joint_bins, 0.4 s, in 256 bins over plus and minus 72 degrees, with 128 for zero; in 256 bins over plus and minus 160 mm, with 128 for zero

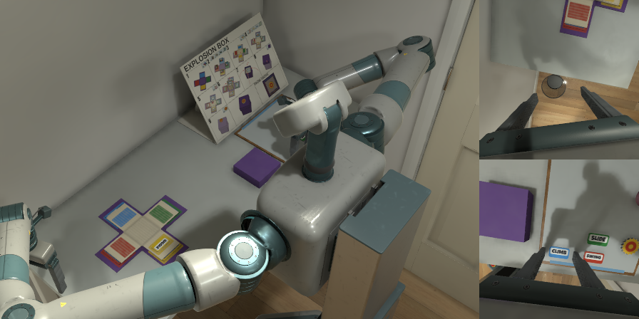R joints 78 84 -103 136 -109 74 55, 355 -417 29, 0 0 -100, 0 -100 0, 70. L joints 103 67 -112 103 -87 79 -36, 555 466 120, 0 0 -100, -94 -35 0, 110. Torso joints 697. Base. Camera -356 746 1431, 44 -52 -73, -77 -64 0

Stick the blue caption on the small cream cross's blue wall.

127 127 128 127 127 127 128 85 128 128 128 128 128 128 128 219 128 128 128 128
